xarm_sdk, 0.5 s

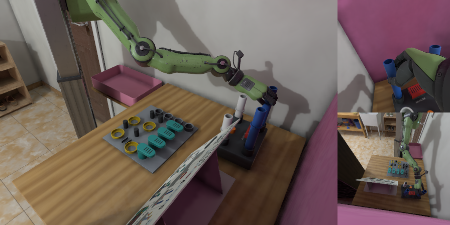R 601 -672 216, 74 -9 -67, 2 -99 16, 25, tips 15 26 124, 23 66 125, 7 64 125, -10 44 55. Base. Camera 13 -1159 662, 28 74 -61, 94 -35 0
arm.set_servo_cartesian([600.5, -672.4, 216.1, 166.7, -46.6, 10.7])
arm.set_gripper_position(217)
arm.move_thumb(15.1, 25.5, 124.1)
arm.move_index(23.1, 65.9, 125.2)
arm.move_middle(6.6, 64.2, 125.3)
arm.move_ring(-10.0, 43.5, 55.3)
base.move(0.0, 0.0, 0.0)

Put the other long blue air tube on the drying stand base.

arm.set_servo_cartesian([600.2, -672.9, 213.1, 166.6, -46.6, 11.0])
arm.set_gripper_position(276)
arm.move_thumb(15.4, 21.3, 124.4)
arm.move_index(23.5, 70.0, 125.2)
arm.move_middle(6.6, 68.0, 125.5)
arm.move_ring(-10.0, 43.5, 55.2)
base.move(-0.1, 0.0, 0.0)
